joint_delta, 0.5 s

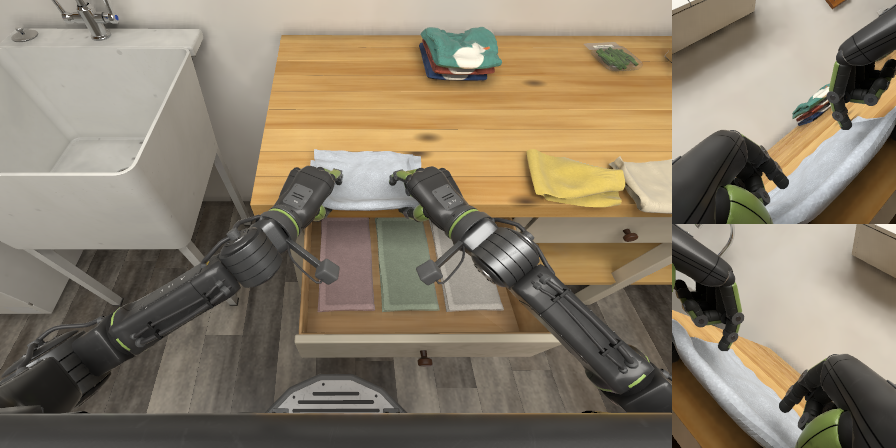R joints 5 41 -27 126 10 -32 29, 474 -116 862, 57 30 -77, 67 36 64, 24, tips 15 19 125, 15 74 125, 6 43 74, -10 40 66, -21 39 60. L joints 23 30 -53 123 -14 -48 50, 474 10 864, 57 -30 -76, -68 35 -64, 25, tips 15 -19 124, 15 -74 125, 7 -44 75, -10 -41 66, -21 -39 59. Torso joints 369. Base. Head 0 56. Camera 99 6 1326, 56 0 -83, 0 -100 0

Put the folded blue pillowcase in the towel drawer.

R488503505503495506501487t500509500i500493500m499500500r500500500l500500500 L490505501505493504503489t500491500i500506500m500500500r500500500l500500500 B500500500 E500500
